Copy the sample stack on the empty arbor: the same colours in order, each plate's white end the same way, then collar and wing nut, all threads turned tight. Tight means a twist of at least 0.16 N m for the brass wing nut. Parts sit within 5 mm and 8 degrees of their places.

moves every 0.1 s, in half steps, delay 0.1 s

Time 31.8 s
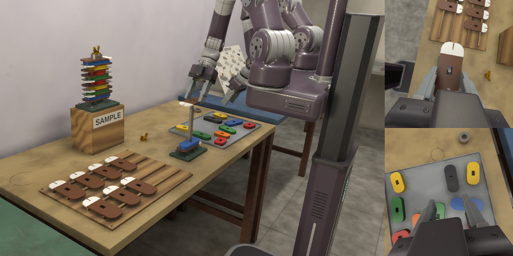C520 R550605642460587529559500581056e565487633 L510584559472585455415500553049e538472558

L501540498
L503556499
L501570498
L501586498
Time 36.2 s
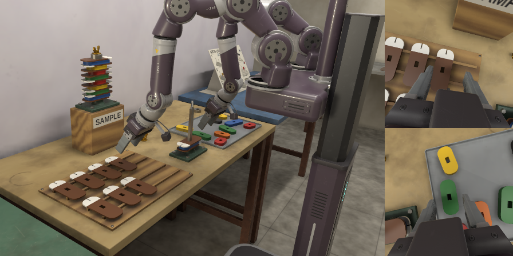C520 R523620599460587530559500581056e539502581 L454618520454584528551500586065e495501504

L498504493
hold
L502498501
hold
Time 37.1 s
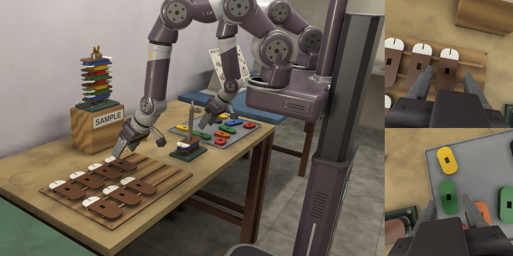C520 R524620599460587530559500581056e539502581 L453621519456585529554499584065e493504502

hold
hold
R503512499
R501528498 L502496501
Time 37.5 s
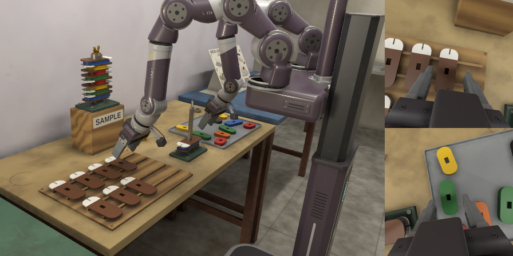C520 R524621599460587530559500581056e539502582 L453621519456585529554499584065e493504502

R501538496
R501538496
R503534499
R504526501
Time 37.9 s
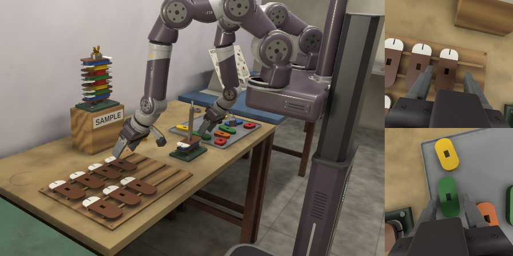C520 R523629599460587530559499581056e537510581 L453621519456585529554499584065e493503502

R504514501
hold
hold
R504498499500500500460
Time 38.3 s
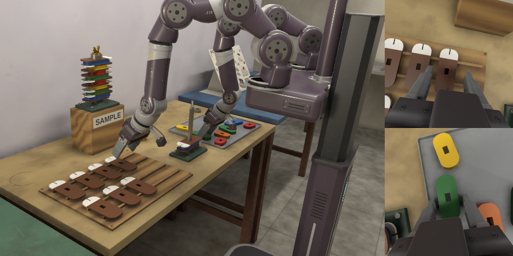C520 R523632599460587530559500581056e537514581 L453621519456585529554499584065e493503502

R504498499500500500460
R502498501499500502460
R502498501499500502490
R502496501500500500490
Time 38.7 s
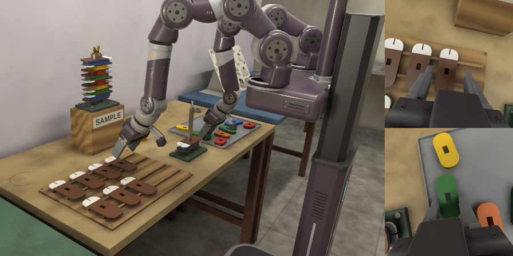C520 R523631599460587529559500581041e537514581 L453621519456585529554499584065e493504502

R502478501500500500490
R501458498500498500500
R497438490500486500500
R493430483500472500500
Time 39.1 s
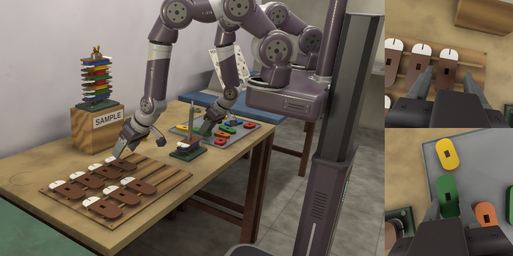C520 R523626598460587529558500582041e538509581 L453621519456585529554499584065e493504502

R490432480500464500500
R489440477500462500500
R489444477499460502500
R490444475499460502500
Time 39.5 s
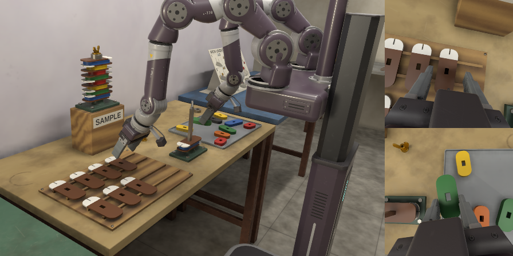C520 R521612594454587518535499594041e542495583 L453621519456585529554499584065e493504502

R490444475498460499500
R490444473498460499500
R492444476500460500500
R492444476500458500500
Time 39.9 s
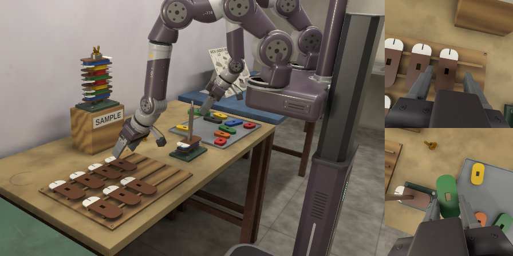C520 R519601588450587504507500600041e547483586 L453621519456585529554499584065e493504502

R492444476498458499500
R492444474498460499500
R492444474498460499500
R492444474497460501500
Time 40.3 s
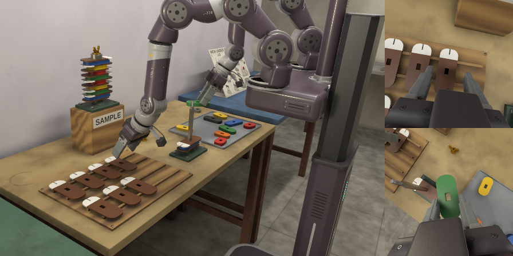C520 R517589583452587489478500597041e555472588 L453621519456585529554499584065e493504502

R492448474499458502500
R493452472500458500500
R492460470498460499500
R489468464498460499500
